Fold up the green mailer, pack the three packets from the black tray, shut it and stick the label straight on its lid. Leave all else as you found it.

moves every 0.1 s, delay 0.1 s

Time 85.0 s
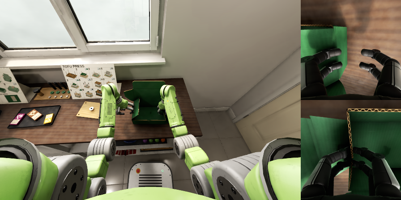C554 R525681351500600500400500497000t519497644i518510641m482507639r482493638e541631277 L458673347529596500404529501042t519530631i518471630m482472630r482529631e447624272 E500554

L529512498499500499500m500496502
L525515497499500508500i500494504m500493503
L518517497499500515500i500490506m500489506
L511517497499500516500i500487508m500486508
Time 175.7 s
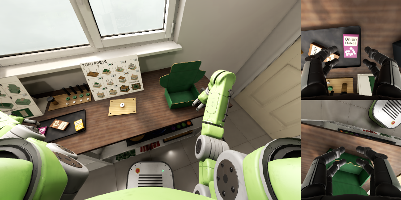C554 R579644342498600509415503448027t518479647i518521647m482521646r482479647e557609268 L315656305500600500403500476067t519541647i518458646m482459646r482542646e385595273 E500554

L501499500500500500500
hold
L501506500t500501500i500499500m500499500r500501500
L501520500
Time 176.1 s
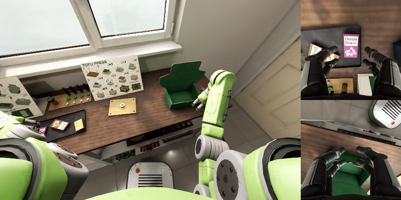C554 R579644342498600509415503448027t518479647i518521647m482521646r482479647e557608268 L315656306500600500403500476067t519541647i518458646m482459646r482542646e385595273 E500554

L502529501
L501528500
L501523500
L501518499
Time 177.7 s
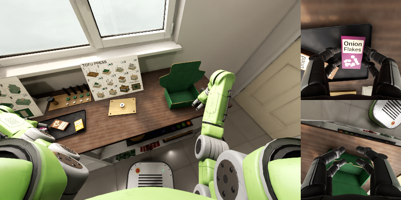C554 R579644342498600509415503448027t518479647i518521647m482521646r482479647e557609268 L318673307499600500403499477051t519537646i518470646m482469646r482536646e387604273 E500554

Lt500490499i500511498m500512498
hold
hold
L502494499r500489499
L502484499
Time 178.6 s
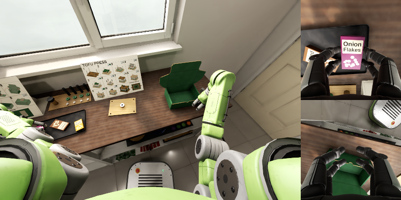C554 R579644342498600509415503448027t518479647i518521647m482521646r482479647e557608268 L318664307500600500403500477049t519535646i518470646m482469646r482535646e388601273 E500554

L501470499
L501485499
hold
hold
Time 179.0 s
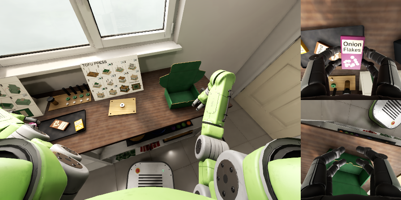C554 R579644342498600509415503448027t518479647i518521647m482521646r482479647e557608268 L318652307500600500403500477049t519535646i518470646m482469646r482535647e387596273 E500554

hold
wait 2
L502498499
hold
hold
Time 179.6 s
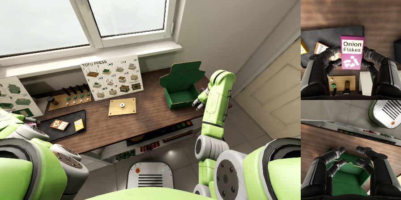C554 R579644342498600509415503448027t518479647i518521647m482521646r482479647e557608268 L318652307500600500403500476049t519535646i518470646m482469646r482535647e387596273 E500554

hold
B501497500
B505487500
B509472499
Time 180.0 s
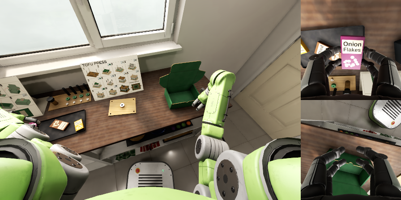C554 R579643342498600509415503448027t518479647i518521647m482521646r482479647e558609268 L319653307500600500403500476049t519535646i518470646m482469646r482535647e388596273 E500554

B514459499
B517450498
B519445498
B519444498
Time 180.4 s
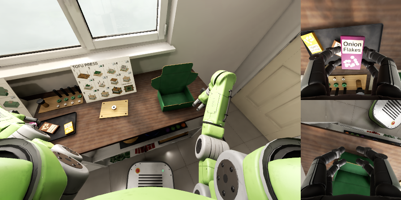C554 R580644342498600509415503448027t518479647i518521647m482521646r482479647e557609268 L319652307500600500403500476049t519535646i518470646m482469646r482535647e388597273 E500554

B517449499
B514458499
B510470499
B506483499
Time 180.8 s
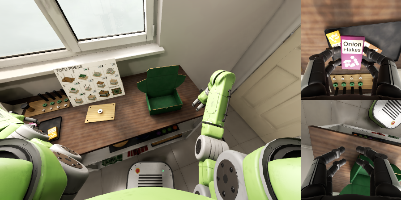C554 R578644342498600509415503448027t518479647i518521647m482521646r482479647e554608267 L317652306500600500403500476049t519535646i518470646m482469646r482535647e384596271 E500554

hold
hold
hold
hold
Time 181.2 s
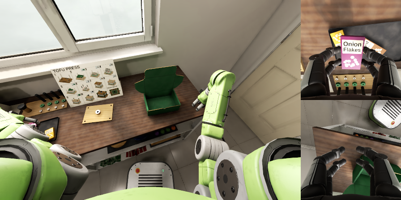C554 R579643342498600509415503448027t518479647i518521647m482521646r482479647e558608268 L319653307500600500403500476049t519535646i518470646m482469646r482535647e388596273 E500554

hold
hold
hold
hold
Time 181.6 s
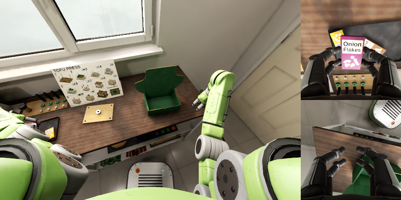C554 R579644342498600509415503448027t518479647i518521647m482521646r482479647e557608268 L318652307500600500403500476049t519535646i518470646m482469646r482535647e387596273 E500554

hold
R500499499
L513498503
L536497511501500500500
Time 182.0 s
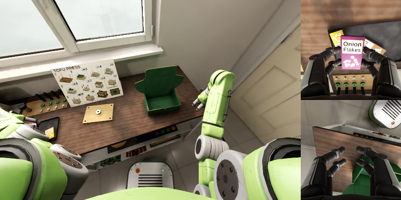C554 R579644342498600509415503448027t518479647i518521647m482521646r482479647e558608268 L320652307500600500403500476049t519535646i518470646m482469646r482535647e389597273 E500554

L552498517
L556497519501501501500
L556497519502501500500
L555498518
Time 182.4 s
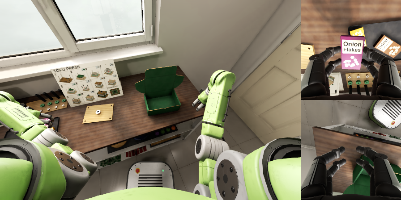C554 R579644342498600509415503448027t518479647i518521647m482521646r482479647e557608268 L339651314498600502403499477049t519535646i518470646m482469646r482535647e401605272 E500554

L555499518501500499500
L555499518502500500500
L556498519
L556498519501500499500
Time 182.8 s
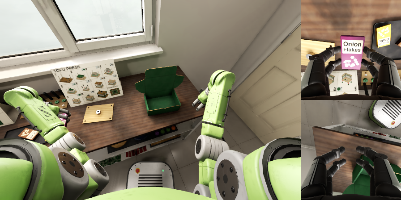C554 R579644342498600509415503448027t518479647i518521647m482521646r482479647e557608268 L362651322498600505403499477049t519535646i518470646m482469646r482535647e417611271 E500554

L556498519501501499500
L555498518502501499500
L555498518
L555499518502500500500e523502497
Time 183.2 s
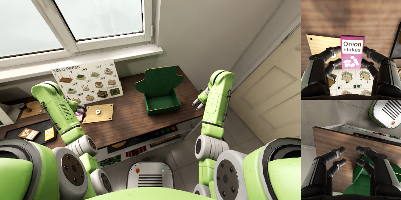C554 R579644342498600509415503448027t518479647i518521647m482521646r482479647e557608268 L385650330498600507403500478049t519535646i518470646m482469646r482535647e428615269 E500554

Re500500500 L555499518e521499496
L555498518502501499500
L554498518
L554499518501500500500
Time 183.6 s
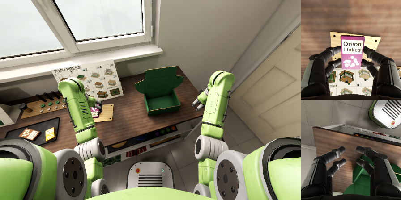C554 R579645342498600509415503448027t518479647i518521647m482521646r482479647e557609268 L409651339498600509402500478049t519535646i518470646m482469646r482535647e438617267 E500554

L554498519502500500500
L554497519
L554498518502501499500
L554498518
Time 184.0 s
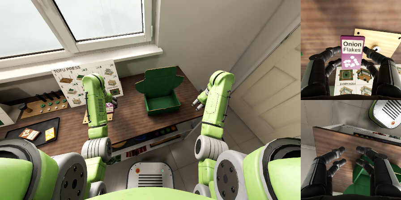C554 R579645342498600509415503448027t518479647i518521647m482521646r482479647e557609268 L435650348497599511402499478049t519535646i518470646m482469646r482535647e446619271 E500554

L554498517502500500500
L554498516502500500500
L554498515
L555498514
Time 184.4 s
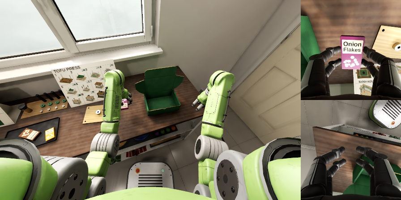C554 R579645342498600509415503448027t518479647i518521647m482521646r482479647e556609268 L458650355496599513402499478049t519535646i518470646m482469646r482535647e453619277 E500554

L555499513501501499500
L555499512
L555499512
Re500501501 L555499512e525491518
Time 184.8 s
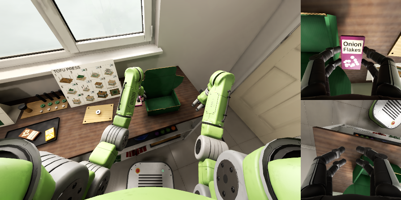C554 R579645342498600509415503448027t518479647i518521647m482521646r482479647e556609268 L482650361496599513402499479049t519535646i518470646m482469646r482535647e463617285 E500554

L555499511e526490518
L555499511e528488517
L555499511
L555498512
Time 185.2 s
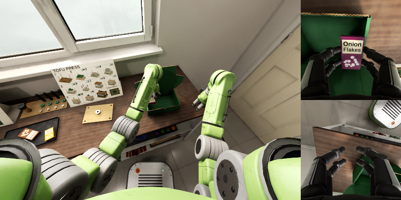C554 R578644342498600509415503448027t518479647i518521647m482521646r482479647e556609268 L506649366496599513402499479049t519535646i518470646m482469646r482535647e475611293 E500554

L555498512
L554498512
L542498508
L519498503
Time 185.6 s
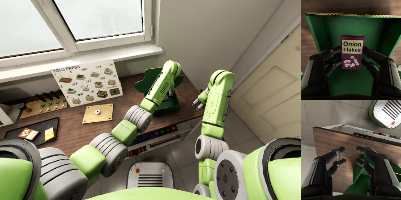C554 R578644342498600509415503448027t518479647i518521647m482521646r482479647e556609268 L526649370496599513402499479049t519535646i518470646m482469646r482535647e485604299 E500554

L502499500
hold
L497499500
hold
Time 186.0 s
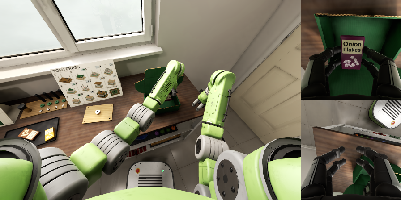C554 R578643342498600509415503448027t518479647i518521647m482521646r482479647e556609268 L529648371497599513402500479049t519535646i518470646m482469646r482535647e488602300 E500554

L499509500
L499527499
L498541498
L498544498
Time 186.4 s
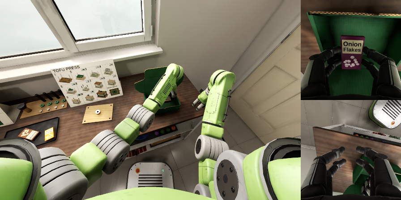C554 R578644342498600509415503448027t518479647i518521647m482521646r482479647e556609268 L529656371497599513402499479049t519535646i518470646m482469646r482535647e488604300 E500554

L498537499
L498523499
L499514499
L499512499
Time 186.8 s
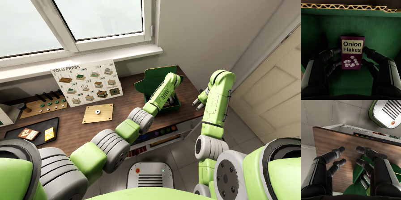C554 R578644342498600509415503448027t518479647i518521647m482521646r482479647e556609268 L529670371497599513402500479049t519535646i518470646m482469646r482535647e487608299 E500554

L499508499
hold
L499502498
hold
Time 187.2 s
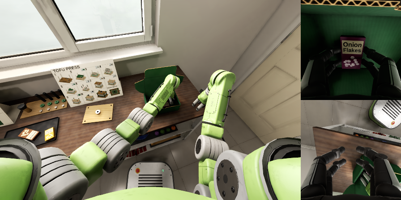C554 R578644342498600509415503448027t518479647i518521647m482521646r482479647e556609268 L529673372497599513402500479049t519535646i518470646m482469646r482535647e487609299 E500554

hold
Lt500495499i500505499m500506499r500494499
Lt500499500i500501500m500500501r500499500
Lt500501500i500499500m500499500r500501500
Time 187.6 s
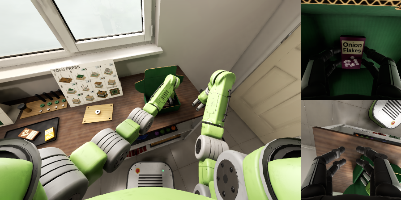C554 R578644342498600509415503448027t518479647i518521647m482521646r482479647e556609268 L529673371497599513402500479050t519536646i518469646m482469646r482535647e487609299 E500554

Lt500502500i500499500m500499500r500502500
L499499499t500502500i500498500m500498499r500502500
Lt500503500i500497500m500498500r500503500
Lt500503500i500496500m500497500r500503500
Lt500502500i500497500r500502500
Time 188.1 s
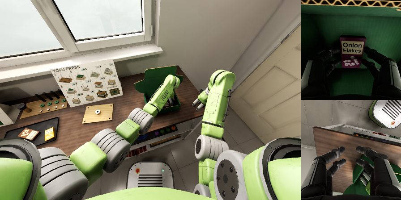C554 R578644342498600509415503448027t518479647i518521647m482521646r482479647e556609268 L529673371497599513402500479056t519539646i518466646m482466646r482538647e487609299 E500554

Lt500499500i500499500
Lt500499500i500497501m500496500
L499492499i500496501
L499481499
L498467499
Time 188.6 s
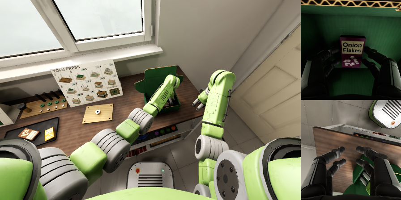C554 R578644342498600509415503448027t518479647i518521647m482521646r482479647e556609268 L529671371497599514402500479061t519539646i518462647m482462646r482539647e487609299 E500554

L498453498
L488452496
L472460493
L456474490
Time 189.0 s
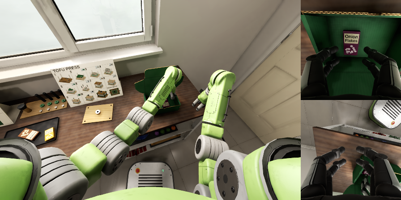C554 R578644342498600509415503448027t518479647i518521647m482521646r482479647e556609268 L527655371497599514402500479062t519539646i518461647m482461646r482539647e486606298 E500554

L448487488
L445496487
L444500487
L444500488
